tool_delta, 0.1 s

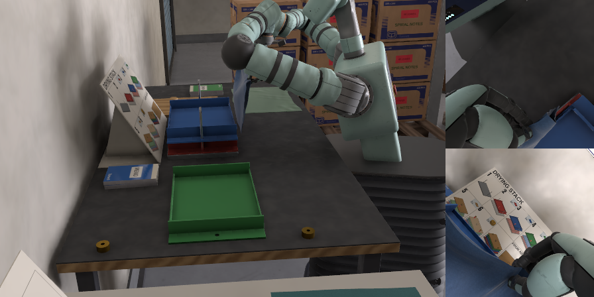R 50 397 1675, -34 94 -5, -93 -34 -14, 0, tips 12 39 102, 19 46 105, 4 48 104. L 75 399 1503, -70 71 -10, -70 -71 -9, 0, tips 14 -39 102, 19 -49 105, 4 -46 104. Base. Camera 1444, -1 39 92, 100 3 0

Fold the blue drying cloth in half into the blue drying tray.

R501499499500500500500t505524486i497479489m500493497 L501500499t503477486i497522489m500507496 B522515500
